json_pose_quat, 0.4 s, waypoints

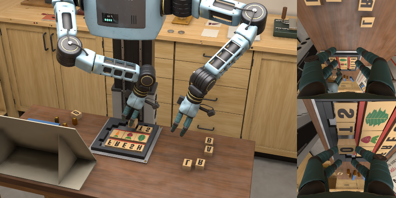R 248 58 74, -3 -34 -94, 100 -9 0, 36, tips 19 -26 131, 19 27 131, -19 19 130, -19 -20 130. L 349 277 132, -3 -33 -94, 100 -10 0, 47, tips 19 31 131, 19 -32 131, -19 -31 131, -19 31 131. Base. Camera 1584 391 991, -84 -16 -51, -19 98 0
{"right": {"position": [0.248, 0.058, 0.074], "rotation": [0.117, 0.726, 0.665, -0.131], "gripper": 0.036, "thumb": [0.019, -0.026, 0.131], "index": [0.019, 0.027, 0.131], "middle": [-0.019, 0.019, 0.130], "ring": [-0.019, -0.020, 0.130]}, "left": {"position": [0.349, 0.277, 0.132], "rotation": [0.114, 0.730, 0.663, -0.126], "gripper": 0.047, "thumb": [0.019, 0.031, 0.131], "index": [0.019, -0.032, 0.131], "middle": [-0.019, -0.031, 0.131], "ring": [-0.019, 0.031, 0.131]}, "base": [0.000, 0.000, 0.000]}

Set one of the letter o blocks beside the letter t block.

{"right": {"position": [0.246, 0.059, 0.067], "rotation": [0.114, 0.730, 0.663, -0.122], "gripper": 0.020, "thumb": [0.019, -0.017, 0.129], "index": [0.019, 0.012, 0.127], "middle": [-0.019, 0.013, 0.128], "ring": [-0.019, -0.012, 0.128]}, "left": {"rotation": [0.115, 0.732, 0.659, -0.127], "gripper": 0.046, "thumb": [0.019, 0.032, 0.131], "index": [0.019, -0.031, 0.131], "middle": [-0.019, -0.030, 0.131]}, "base": [0.001, 0.000, 0.000]}
